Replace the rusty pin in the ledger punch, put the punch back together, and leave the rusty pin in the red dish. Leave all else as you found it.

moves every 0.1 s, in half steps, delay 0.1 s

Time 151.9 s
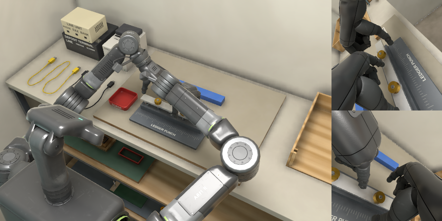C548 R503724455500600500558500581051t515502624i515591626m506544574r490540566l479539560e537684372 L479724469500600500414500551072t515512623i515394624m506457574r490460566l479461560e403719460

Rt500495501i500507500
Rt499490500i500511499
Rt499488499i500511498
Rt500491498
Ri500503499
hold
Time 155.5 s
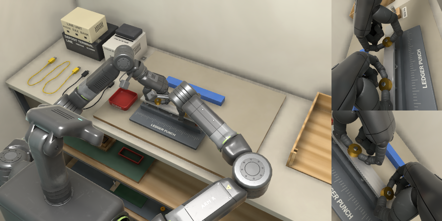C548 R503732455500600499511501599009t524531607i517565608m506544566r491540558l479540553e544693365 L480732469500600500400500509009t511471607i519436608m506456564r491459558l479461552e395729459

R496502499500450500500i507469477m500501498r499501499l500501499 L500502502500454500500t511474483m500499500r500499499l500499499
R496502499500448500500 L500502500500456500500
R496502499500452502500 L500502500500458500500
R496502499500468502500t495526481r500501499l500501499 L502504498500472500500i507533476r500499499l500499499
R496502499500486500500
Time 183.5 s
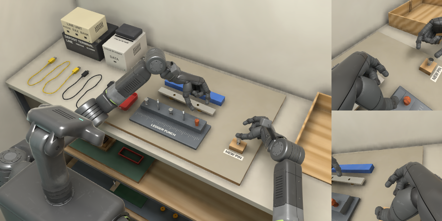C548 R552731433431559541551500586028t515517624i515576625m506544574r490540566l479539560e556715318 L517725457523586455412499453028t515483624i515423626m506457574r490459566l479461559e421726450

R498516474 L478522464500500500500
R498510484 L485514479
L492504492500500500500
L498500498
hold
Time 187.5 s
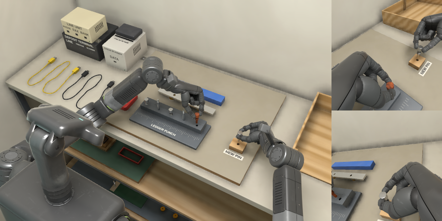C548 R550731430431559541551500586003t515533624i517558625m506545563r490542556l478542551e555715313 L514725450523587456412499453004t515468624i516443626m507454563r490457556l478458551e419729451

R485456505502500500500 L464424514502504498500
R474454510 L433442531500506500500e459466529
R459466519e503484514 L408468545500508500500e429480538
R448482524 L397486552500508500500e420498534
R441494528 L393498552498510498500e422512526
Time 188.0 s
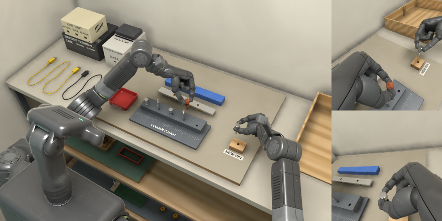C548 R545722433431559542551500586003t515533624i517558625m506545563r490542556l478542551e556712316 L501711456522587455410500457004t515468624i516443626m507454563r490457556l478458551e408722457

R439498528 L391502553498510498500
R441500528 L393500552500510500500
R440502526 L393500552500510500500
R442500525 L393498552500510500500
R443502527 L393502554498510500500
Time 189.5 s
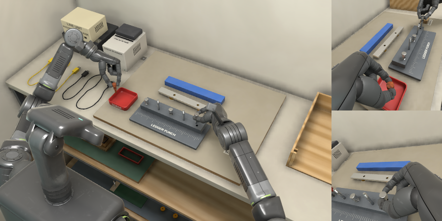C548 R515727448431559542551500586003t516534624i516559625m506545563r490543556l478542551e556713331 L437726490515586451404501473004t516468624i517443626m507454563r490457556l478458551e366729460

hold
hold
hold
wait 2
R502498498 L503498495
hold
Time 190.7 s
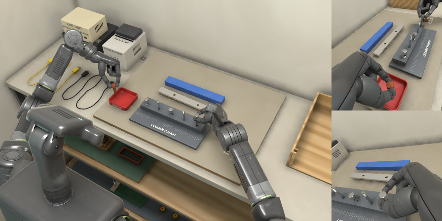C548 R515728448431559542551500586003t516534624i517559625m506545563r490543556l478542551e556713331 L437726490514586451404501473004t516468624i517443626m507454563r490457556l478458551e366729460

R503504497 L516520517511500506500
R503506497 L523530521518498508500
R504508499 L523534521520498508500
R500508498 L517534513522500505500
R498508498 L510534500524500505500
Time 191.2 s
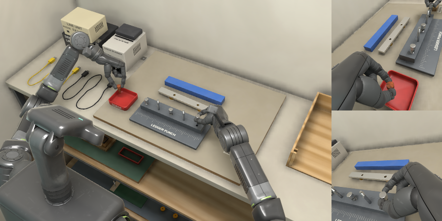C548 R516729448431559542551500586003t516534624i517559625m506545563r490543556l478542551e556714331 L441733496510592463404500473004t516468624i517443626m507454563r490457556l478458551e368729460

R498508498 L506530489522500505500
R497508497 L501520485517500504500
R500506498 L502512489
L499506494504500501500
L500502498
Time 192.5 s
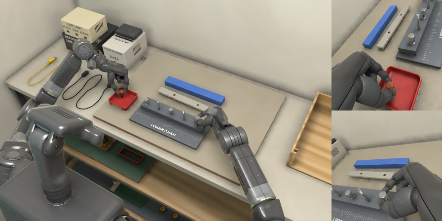C548 R516731448431559542551500586003t516534624i517559625m506545563r490543556l478542551e556714331 L442739494507597475404500473004t516468624i517443626m507454563r490457556l478458551e365732459

hold
R498506498 L501508487
R496514499 L505516476
R495516497 L506524472
R496512499 L507528476
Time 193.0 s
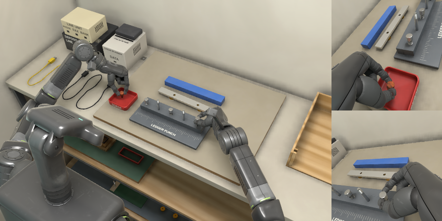C548 R516733448431559542551500586003t516534624i517559625m506545563r490543556l478542551e556715331 L443740491507597475404500473004t517468624i517443626m507454563r490457556l478458551e364735458

R498510498 L506528480
R498508498 L502528483
L500518490
hold
L500500500
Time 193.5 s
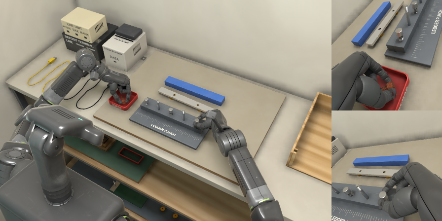C548 R515734448431559542551499586003t516533624i517559625m506545563r490543556l478542551e556716331 L444746488507597475404500473004t517468624i517443626m507454563r490457556l478458551e362738456

hold
hold
Rt501508498i501492498 L500502498t501491498i501509497
R500502498t500499500i500499500 Lt499500500i500501500
Ri500501500 Lt500501500i500499500
Rt500498500i500501500 L498500498t500501500i500498500
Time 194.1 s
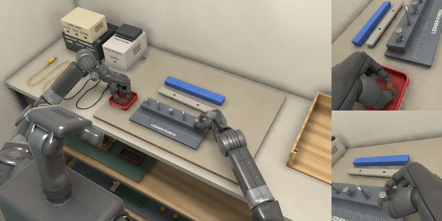C548 R515735448431559542551499586005t516532624i517560625m506545563r490543556l478542551e556716331 L444746488507597475404500473006t517469624i517442626m507454563r490457556l478458551e362738456

R498494500t500498500i500502500 L498488498t500501500i500497500
R498482498t500498500i500503500 L500470500t501502500i500497500
R498468498t499492500i499509500m500499504r500498503l500499503 L506444501t500508500i499489500m500502503r500500503l501502502
R502464500t499487500i499515500m500499506r500497504 L513430503498498498500t499513500i499485500m500500504r500501504l500501502
R509464514t500482500i499518500r500498506l501498506 L527446510488484490500t499517500i499482500m500501507r500502507l500501504
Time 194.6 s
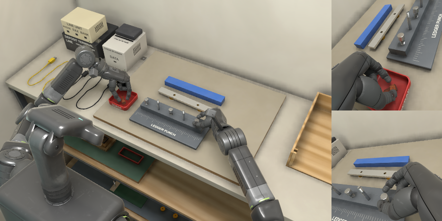C548 R515732448431559542551500586010t516529624i517564625m506545563r490543557l478542551e556715331 L444741488507597475404500473011t517472625i517438626m507455564r490457556l478458551e364735457

R519470531498502498500t500486500i499514500m500500506r500500504l500499503 L541474518478468482500t499511500m500500506l500501503
R527486547497502495500t500492500m500500506r500500503l500500503 L552498523470458478500t499505500m500500505r500500504l501503504
R533502556496504493500r500500502l500500502e491490553 L561508525470456478500m500501504r500500502l501502503
R536514560496504493500r500500502 L563512527470456478500r500500502l501501504
R535522558497504495500r500500502 L563512525470456476500m500501502
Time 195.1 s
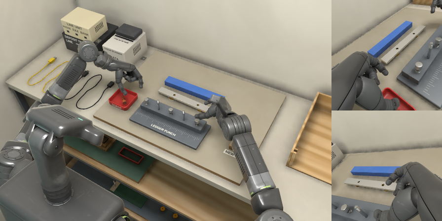C548 R521727458433562541553500585037t515511624i515582625m506544573r490540563l478540557e554712342 L458734493531587461416505445034t515487625i515420626m507456573r490459564l479461557e372737458

R532534550497502497500r500500502l500500501 L563512525470456476500r500500502
R526542541 L562514523470456476500
R517544529 L562518521475462479500
R512540518r500500501 L557522518478468484500
R507534513l501499501 L550524513488480490500
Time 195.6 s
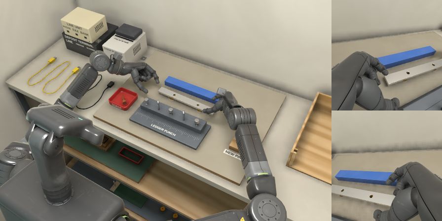C548 R528736469435564541553500585037t515511624i515583625m506544574r490540566l478540559e551717351 L475737499560568458441501419034t515487625i515420626m507457574r490459566l479461559e380744455

R506528509 L541526509
R503516505 L524518505
hold
hold
hold
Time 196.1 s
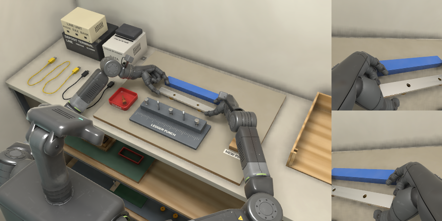C548 R529741471435564541554500584037t515511624i515583625m506544574r490540566l479539560e550719352 L482741501564564459446500416034t515487625i515420626m507457574r490459566l479461559e384746454

hold
R498516498t500506500i500494500 L500518500t500494500i500505500
R495532497500502498500t500511500i500489500e500506498 L500532500t500489500i500511500
R495532497t500512500i500488500 L502532498t500488500i500512500
R498516498t500510500i500488500 L500514498t500489500i500514500
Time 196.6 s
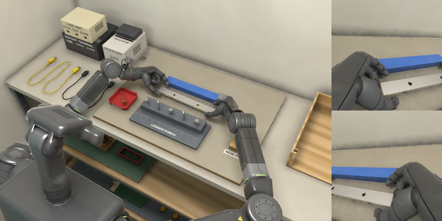C548 R529745471436565541554500584027t515518624i515575625m506544574r490540566l479539560e550720351 L482746501564565459446500416023t515480625i515427626m507457574r490459566l479461559e384748453

Rt500509500i500488500 L500504498t500489500i500507500
Rt500509500i500492500 Lt500496499i500508499
Rt500509500i500494500 Lt500495498i501509497r500500499
Rt501509497i502489496m500500499r500500499l500500499 Lt501484495i503521493m500500497r500500497l500499498
Rt502519493i504477491m500500497r500500497l500500497 Lt503472489i505529487l500500497
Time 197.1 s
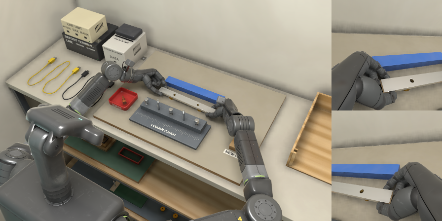C548 R529746471436565541554500584013t515527625i515566626m506544574r490540566l479539560e550720351 L482747501564565459446500416013t515474625i515435626m507457574r490459566l479461559e384748453

Rt503528488i506468485l501500497 Lt503468488i505530487m500500497r500500497l501500497
Ri505471488m500500497r500500497 Lt503468488m500500497r500500497l501500497
Rt503531489i505471488m500500497r500500497l501501497 Lm500500497r500500497
R500494498m500500497r500500497 L498496498i504530487m500500497r500500497l500500498
R500488498m500500497r500500497 L497488497m500500497r500500497l500500498
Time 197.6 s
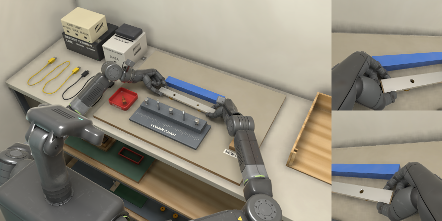C548 R529747471436565541554500584012t515527624i515563625m507544569r490540562l479540555e550720351 L482747501564565459446500416011t515473624i517436626m507457569r490459561l479461555e384748453

R497472495t503531488m500500497r500500497l500500498 L494472493500500498500
R494452491500498500500 L491452488m500500497r500499497l500499498
R491424486500496500500m500500497r500501497l500500498 L487426480500498500500
R485406479 L482406473500496500500
R475402462500496500500i506470487m500500497l500501499e513454477 L472402457m500499498r499499498l500499499
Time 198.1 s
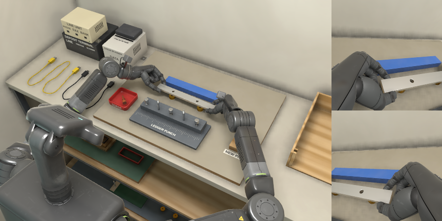C548 R528735469435565540553500585012t515527624i515563625m507544565r491541558l479540552e551715350 L480736499565564460447500415011t515473624i516436626m507456565r490459557l479460552e382744455

R465414444500496500500t503530489m500501498r499501499l500501499e516456462 L462414441500498500500e466478512
R457444428e516470445 L455444426e451494503
R454474420 L451472419
R458496429r500501499l500501499 L457496428
R467504446 L467506446
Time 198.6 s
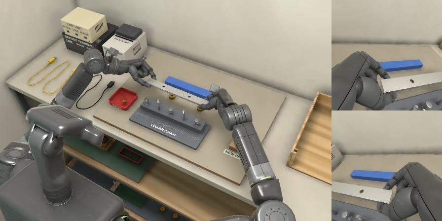C548 R520721456435565540552500586012t515527624i515563625m507545563r490542557l479541551e555708340 L472721485566564461449500414012t515473624i516436626m507455563r490458556l478459551e374742456

R480514467 L480516467
R491520486 L490520484
R497516495 L496516493
hold
hold
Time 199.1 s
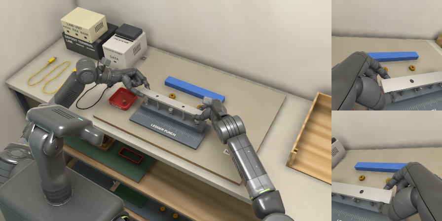C548 R515724448435565539552500586012t515527624i515563625m507545563r490542556l478542551e556710334 L467724477566564461449500414012t515473624i516436626m507455563r490458556l478459551e367746453

hold
hold
R500506500500498500500 L498504498
R500512502 L498510498500498500500
R500516502 L498512498
R500514500 L500512500
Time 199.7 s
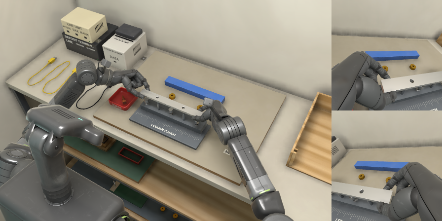C548 R515726449434565539551500586012t515527624i515563625m507545563r490542556l478542551e556711334 L467726477566564461450500414012t515473624i516436626m507455563r490458556l478459551e367747452

R500514498 L500512500
R500514498 L500516498
R498516498 L498516498
R498516498 L498516498
R498514498 L498514498
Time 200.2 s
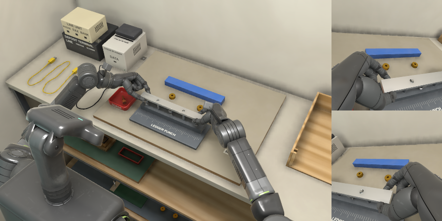C548 R515730449434565539551500586012t515527624i515563625m507545563r490542556l478542551e556712334 L467730477566564461450500414012t515473624i516436626m507455563r490458556l478459551e366749451

R500512498 L500512498
R500514498 L500512498
R500514498 L500514498
R500514498
hold
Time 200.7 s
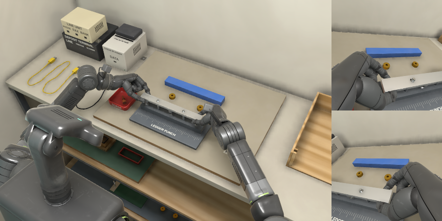C548 R515730449434564539551499586012t517527624i515563625m507545563r490542556l478542551e556713333 L467731477567564461450501414012t517472624i516436626m507455563r490458556l478459551e365750450

hold
R498498498 L502496498
R498482498e501484504 L502480498
R498468498 L502466498
R500462498 L500460498
R500474498 L498474498
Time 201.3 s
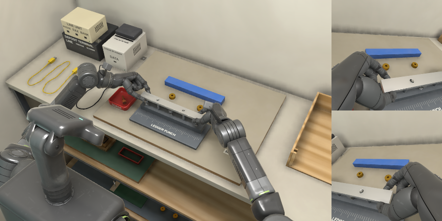C548 R515727449434565539551500586012t515527624i515563625m507545563r490542556l478542551e556710334 L467726477566564461450500414012t515472624i516436626m507456563r490458556l478459551e367747452

hold
hold
hold
R497502497 L497502497
R497506497 L497506497
R497510497 L497510497
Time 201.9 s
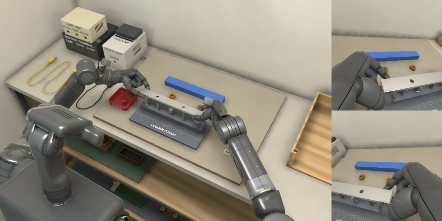C548 R515725448434565539551500586012t515527624i515563625m507545563r490542556l478542551e556710334 L467725477566564461450500414012t515472624i516436626m507456563r490458556l478459551e367747452

R500512498 L500512498
R500514498 L500514498
R500516498 L500516498
R498518498 L498518498
R498518498 L498516498
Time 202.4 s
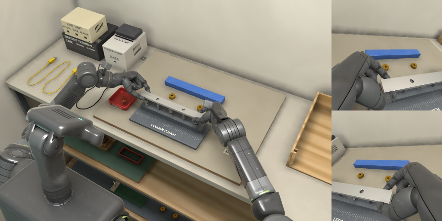C548 R515728448434565539551500586012t515527624i515563625m507545563r490542556l478542551e556712333 L467728477566564461450500414012t515472624i516436626m507456563r490458556l478459551e366749451

R498514498 L498514498
R500512498 L500512498
R500512498 L500512498
R500514498t501530489r500501500 L500514498
hold
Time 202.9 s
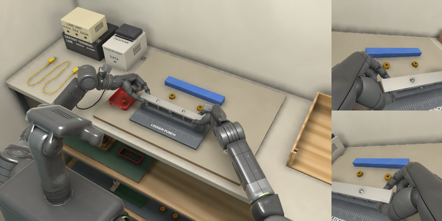C548 R515730448434564539551499586012t516527624i515563625m507545563r490542556l478542551e556713333 L467730477567564462450500414012t516472624i516436626m507455563r490458556l478459551e365750450

hold
hold
R498498498 L500496498
R500482498 L500480498
R500468498 L502466498
R500462498 L500462498
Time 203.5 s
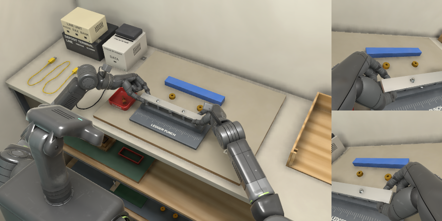C548 R515730448434565539551500586012t515527624i515563625m507545563r490543556l478542551e556712333 L467730477566564461450500414012t516472624i516436626m507455563r490458556l478459551e366749451

R498474498 L497474497
R498490498 L498490498
hold
hold
R500504498 L500504498
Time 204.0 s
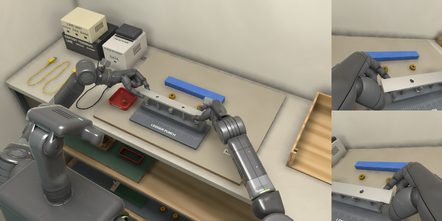C548 R515724448434565539551500586012t515527624i515563625m507545563r490543556l478542551e556710334 L467724477566564461450500414012t515472624i516436626m507456563r490458556l478459551e367746453

R500508498 L500508498
R500512498 L500512500
R500512498 L500510500
R500514498 L498512498
R500514498e500500498 L498516498
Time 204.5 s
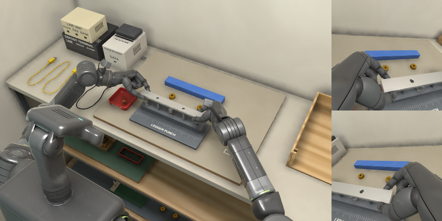C548 R515727448434565539551500586012t515527624i515563625m507545563r490543556l478542551e556712334 L467727477566564461450500414012t515472624i516436626m507456563r490458556l478459551e366748452

R498516498e500500498 L498518498
R498516498e500502498 L498518498
R500516498 L500516498
R500512498 L500512498
R500510498 L500508498
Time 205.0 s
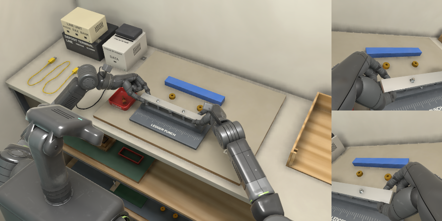C548 R515731448434565539551500586012t515527624i515563625m507545563r490543556l478542551e556712333 L467731477566564461450500414012t515472624i516436626m507456563r490458556l478459551e365750450

R498508498 L498506498
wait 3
R500502498t501516496i503484495 L500502498t501484496i502517495
Rt500499500i500499500 Lt501500500i500501500
Ri500501500 Lt500501500i500499500
Rt500499500i500502500 Lt500501500i500498500
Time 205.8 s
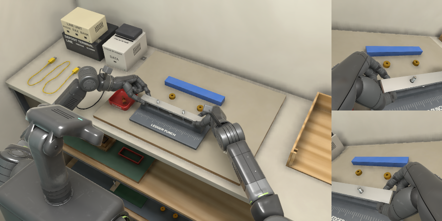C548 R515732448434565539551500586013t515526624i515564626m507545563r490543556l478542551e556713333 L467732477566564461450500414013t515473624i515435626m507456563r490458556l478459551e365750450

Rt500499500i500502500 Lt500501500i500498500
R498496498t500498500i500502500 L500498498t500502500i500498500
R498478498t500492500i500508500m500499504r500498503l500499503 L500480498t500508499i500492499m500501504r500500503l500501503
R498458500t500489500i500513500m500499506r500497504 L500458500t500512500i500488500m500500506r500501504
R500448510500492490500t500491500r500498507l501498506 L509446504507506505500t500509500i500489500r500502508l501502504
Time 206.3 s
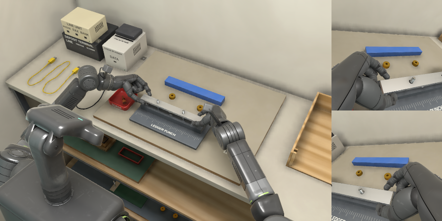C548 R515728448434565539551500586025t515518624i515573626m507544566r490541558l478541553e556712333 L467729477566564461450500414025t515481624i515426626m507456566r490458558l478460553e366748451

R501452522498484480500t500496500m499500506l500499503 L519452510515514513500i500494500m499500506l501501505
R500466535495474470500m499500505r500500504 L531468518525522519500m499501505
R498482539496468462500m500500505l501499503 L535484521530528524500m500501504r500500502
R497494542495466458500r500500502l501499503 L539494520533532528500m500500502r500500502l500500502
R497498542495466458500r500500502 L541496520533532528500m500500501
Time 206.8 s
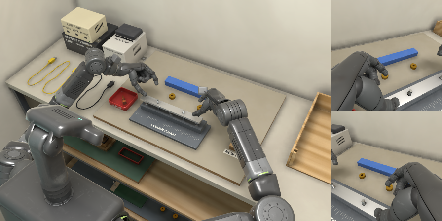C548 R516722456446581523530493595032t515514624i515580626m506544574r490540564l479539558e553706347 L474722481547581465433506426032t515486624i515421626m506457573r490460565l479461558e378736459

R497498544495466458500l500500502 L543498519535532527500
R497498544495466458500e469468571 L541500520535532527500
R497500544495466458500e464466569 L541500520535530527500
R497500542497466458500 L541500520532530526500
R496504538497466458500 L538504516532532526500
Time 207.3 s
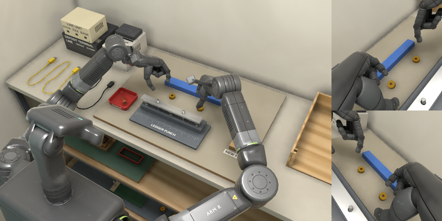C548 R516723466471595507501493600032t515514624i515580626m507544574r490540566l479539560e547700362 L483723487520596480416507446032t515486624i515421626m506457574r490460566l478461559e391725461

R498510535497466458500 L536512516532530526500
R500528537496472464500 L533530517527524521500
R502546536496480474500 L531548520520518514500
R505564530499488486500 L523566520512510508500
R506572519501496494500 L513570513
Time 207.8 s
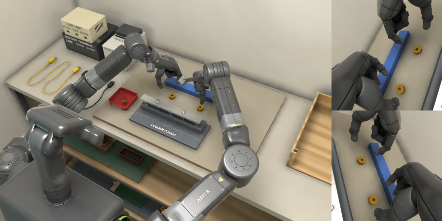C548 R518731476499600500475500597032t515514624i515580626m507544574r490540566l479539560e536699377 L491732493500600499406500467032t515486624i515421626m506457574r490460566l478461559e404718460

R507566511 L506564509
R503550505 L503548505
R500526502 L501526504
R500510500e500498500 L500510500
hold
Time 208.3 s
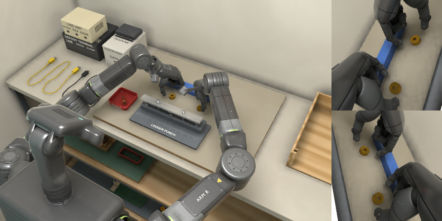C548 R519742478500600500475500597032t515514624i515580626m507544574r490540566l479539560e536704378 L492742495500600500406500467032t515486624i515421626m506457574r490460566l478461559e403723459

hold
hold
R498516498t500506500i500494500 L498516498t500494500i500506500
R497532497498500500500t500511500i500488500 L498530498t500489500i500511500
R499532496t500512500i500487500 L498530498t500488500i500512500
R500516498t500511500i501486500 L498516498t500489500i500513500
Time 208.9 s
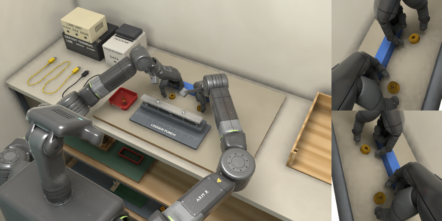C548 R519746477500600500475500597022t515521625i515572626m507544574r490540566l479539560e536706378 L492746495500600500406500467022t515479624i515428626m506457574r490460566l478461559e403726458

Rt500510500i500493500 Lt500490500i500506500
Rt500503500i500493500 Lt500492500i500506500
Rt500502499i500494498 Lt500500499i500505498
Rt501507497i502488496m500500498r500500498l500500498 Lt500496498i501511497m500500498r500500498l501499499
Rt502514495i503484494m500500497r500500497l501500497 Lt501490496i502516495m500500497r500500497l501500497
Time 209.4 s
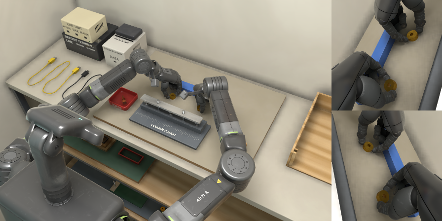C548 R519747477500600500475500597012t515527625i515563626m507544574r490540566l479539560e536706378 L492747495500600500406500467011t515472625i515435626m506457574r490460566l478461559e402726458

Lt501487496m500500497
R500494498t501516496m500500497r500500497l501501497 L500496498t501486496i502514496m500500497r500500497l501500497
R498488498m500500497r500500497 L499488496m500500497r500500497l501500497
R495468495m500500497l500500498 L498468492m500500497
R488448492t502515497m500500497r500500497l500500498 L497446486m500500497r500500497l500500498
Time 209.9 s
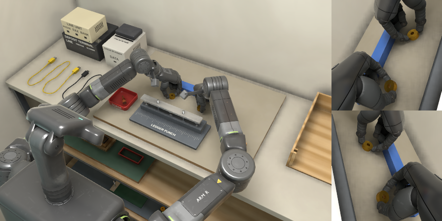C548 R519746477500600499475500597011t515527624i516562625m507544569r490540561l479540555e536705378 L492746494500600500406500467010t515472624i515437625m506457569r490460561l479461555e403725459

R483420487 L495420479
R478404482t502515496i502486496m500500497r500501497l500501498 L493402471m500500497r500499497l500499498e504448509
R471396470e505444485 L487396458
R463406455m500500497l500501498e511448477 L475406444m500500497r500499498l500499498
R455436434m500500497r499501498e523464464 L463436426
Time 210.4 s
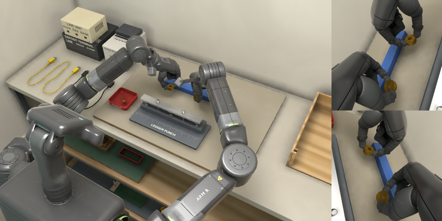C548 R514725473500600500475500597010t515528624i516563626m507544566r490541558l479540553e537694375 L490725488500600500406500467010t515472624i515437625m506456565r490460558l479460552e402715461

R448466421e531482454 L455466418
R455490426e529492457 L457492426m500499499r500499499l500499499
R467502442e523496464 L464504440
R480516464i502485495m500501500r500502499l500501499 L477514462
R487522480 L489522480r499499499
